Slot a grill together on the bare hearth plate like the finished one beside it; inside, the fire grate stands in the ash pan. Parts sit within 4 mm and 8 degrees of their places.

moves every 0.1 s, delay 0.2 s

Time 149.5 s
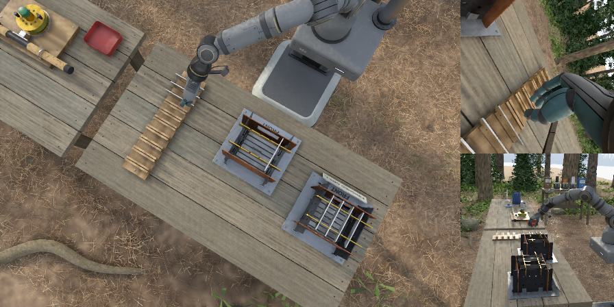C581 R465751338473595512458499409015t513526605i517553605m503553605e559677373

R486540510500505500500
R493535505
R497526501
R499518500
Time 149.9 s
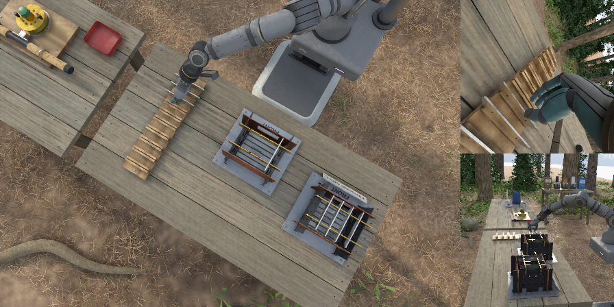C581 R457766344474595516449500414015t513526605i517553605m503553605e551687373

hold
hold
hold
hold
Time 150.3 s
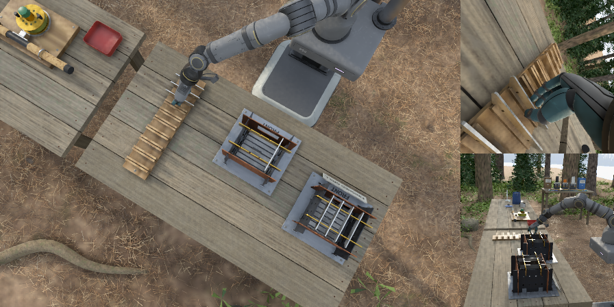C581 R457772344474595516449500414015t513526605i517553605m503553605e549691373

R500502499t500507500i500495500m500495500
R500503499500501501500
Ri500495500m500495500
Rt500506500i500494500m500494500
Rt500506500i500495500m500495500
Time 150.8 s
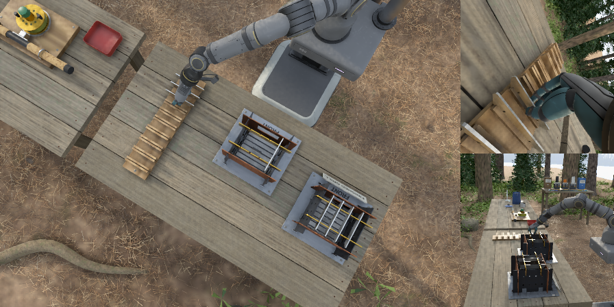C581 R457772344474595516448500414006t513531605i517549605m503550605e548691373

Ri500494500m500494500
Rt501508497i500495498m501498499
Rt502521490i499487494m501494496
Rt505532480i498480488m501490493
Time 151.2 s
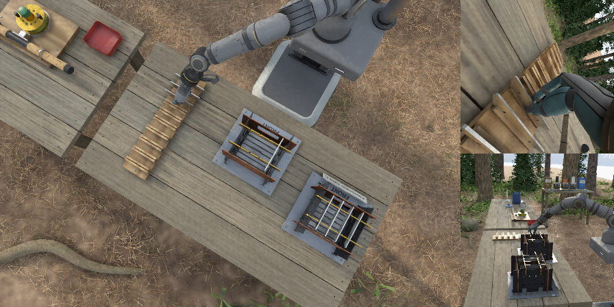C581 R457772344473595516448500415000t513533606i518546606m503545606e549691373

Rt505534479i498477487m501488493
Ri498475486m501487493
hold
hold
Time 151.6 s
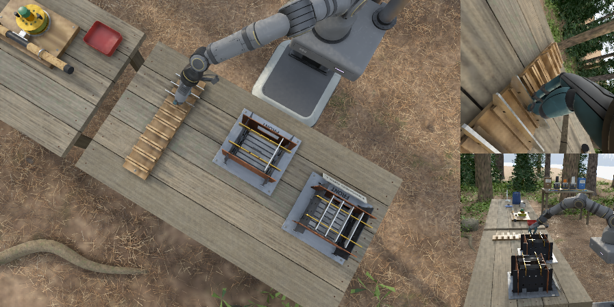C581 R456772344473595516448499415000t513536604i518546606m506545605e549691373

R500499500m503488493
R500492500t504528486i499480490m504490495
R500485500t504524488i499482491m503491495
R500482500t504526487i499480490m501490495
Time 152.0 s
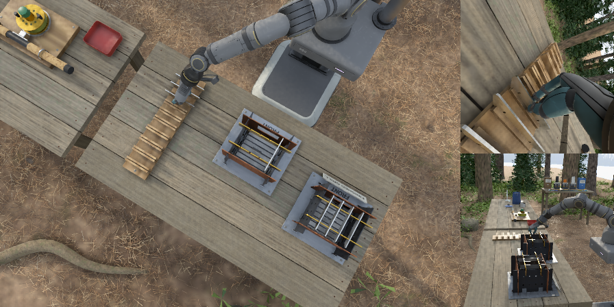C581 R456772344473595516448499415000t512536604i518546606m502545605e549691373

R501482500t504529484i499480490m500489494
Rt503524488i500484492m501491495
R500496500
hold
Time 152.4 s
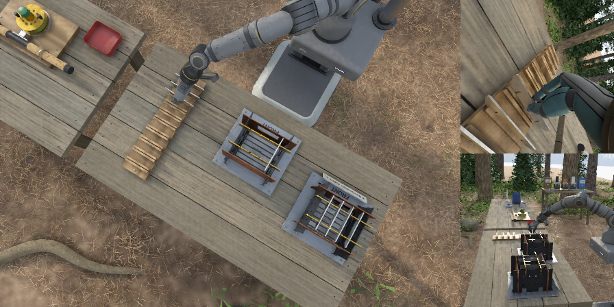C581 R457767344473595516448500415000t513536604i517545605m504545605e550689373

hold
hold
R506492497500496500500
R513484493499492500500
